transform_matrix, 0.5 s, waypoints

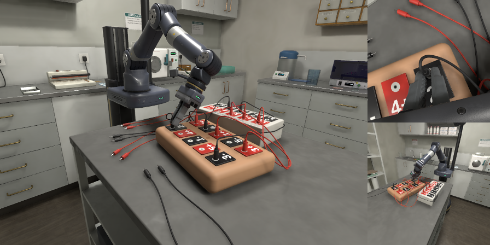R 633 -182 935, -17 -51 -84, -95 32 0, 11. Base. Camera 1148 -602 1170, -70 63 -34, 66 75 2
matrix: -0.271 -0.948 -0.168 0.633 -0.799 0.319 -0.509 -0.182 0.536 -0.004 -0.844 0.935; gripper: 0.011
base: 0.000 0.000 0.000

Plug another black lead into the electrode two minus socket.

matrix: -0.273 -0.948 -0.166 0.633 -0.802 0.319 -0.504 -0.181 0.531 -0.005 -0.848 0.937; gripper: 0.028
